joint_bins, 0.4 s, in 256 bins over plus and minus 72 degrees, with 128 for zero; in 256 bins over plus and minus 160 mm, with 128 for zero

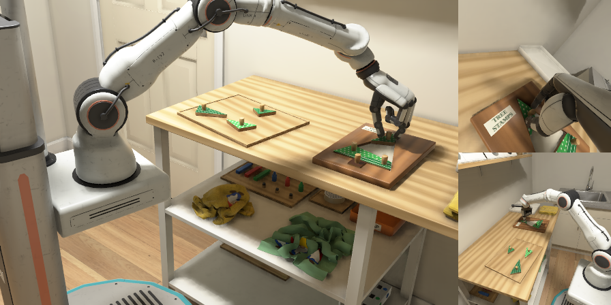R joints 18 46 66 -45 48 45, 804 -312 48, 3 0 -100, 56 -83 2, 10, tips 21 44 177, 22 89 179, 9 61 99, -14 58 88, -31 57 78. Torso joints 430. Camera -398 -1090 639, 55 71 -44, 79 -61 1

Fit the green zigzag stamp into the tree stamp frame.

127 125 127 126 135 128 17 128 128 128 128 128 128 128 128 131 128 127 132 128 126 131 128
